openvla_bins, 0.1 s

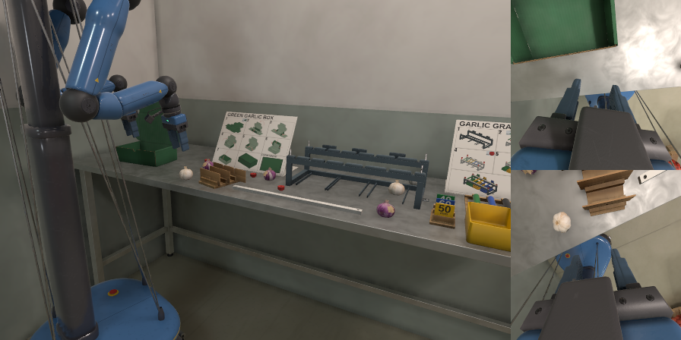R -282 -90 1283, 14 90 41, 71 19 -67, 51. L -554 -165 1538, 13 90 41, 71 20 -68, 50. Base. Camera 435, 1 -96 -27

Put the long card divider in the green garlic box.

128 128 128 128 128 128 137 128 128 128 128 128 128 137 129 127 128
